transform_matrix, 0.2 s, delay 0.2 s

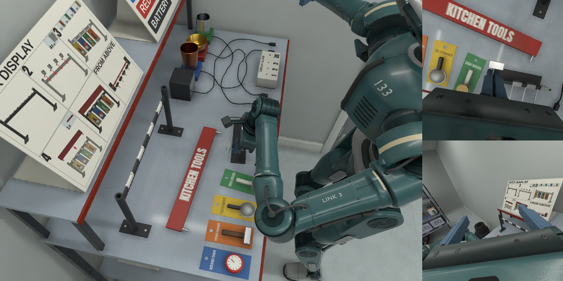R 368 -78 570, 64 76 -7, 77 -64 0, 110. L 428 41 100, 32 2 -95, 3 -100 -1, 3. Base. Camera 419 626 954, 9 -57 -81, -99 -16 0
right matrix: 0.048 0.765 0.642 0.368 0.050 -0.644 0.763 -0.078 0.998 -0.005 -0.069 0.570; gripper: 0.110
left matrix: 0.947 0.033 0.320 0.428 0.030 -0.999 0.016 0.041 0.320 -0.006 -0.947 0.100; gripper: 0.003
base: 0.000 0.000 0.000

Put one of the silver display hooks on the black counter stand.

left matrix: 0.949 0.002 0.315 0.500 -0.003 -1.000 0.017 0.101 0.315 -0.017 -0.949 0.132; gripper: 0.000
